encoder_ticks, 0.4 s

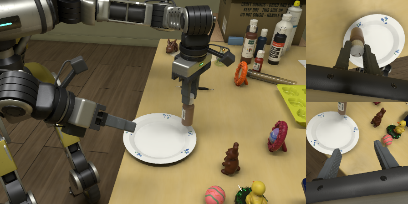R joints 108 15 -115 89 -45 20 -60, 490 126 172, 17 79 -59, 92 10 39, 65. L joints 72 59 -57 92 81 -107 -137, 464 355 133, 0 0 -100, 24 -97 0, 24. Torso joints 309. Camera 879 -76 541, -65 48 -59, 60 80 0
3278,2220,736,3064,1537,2272,1362,65,2862,2719,1400,3090,2964,826,484,24,309

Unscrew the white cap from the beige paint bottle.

3035,2245,880,2992,1597,2204,1312,65,2941,2560,1311,2994,2952,845,557,14,310
